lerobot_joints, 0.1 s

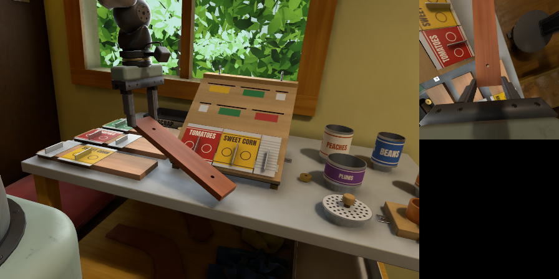R joints -48 44 -48 109 38 45 88, 518 78 133, 0 -9 -100, -95 30 -2, 55. Torso joints 576. Base. Camera -46 -257 326, 90 27 -34, 31 -95 6
{"j1.pos": -48.0, "j2.pos": 44.4, "j3.pos": -48.0, "j4.pos": 109.3, "j5.pos": 38.2, "j6.pos": 45.5, "j7.pos": 87.9, "grip.pos": 50, "t1.pos": 575.5, "forward.pos": 0.0, "left.pos": 0.0, "turn_left.pos": 0.0}

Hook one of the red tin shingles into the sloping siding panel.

{"j1.pos": -50.3, "j2.pos": 47.6, "j3.pos": -48.4, "j4.pos": 112.2, "j5.pos": 34.1, "j6.pos": 41.3, "j7.pos": 85.2, "grip.pos": 41, "t1.pos": 575.6, "forward.pos": -0.1, "left.pos": 0.0, "turn_left.pos": 0.0}
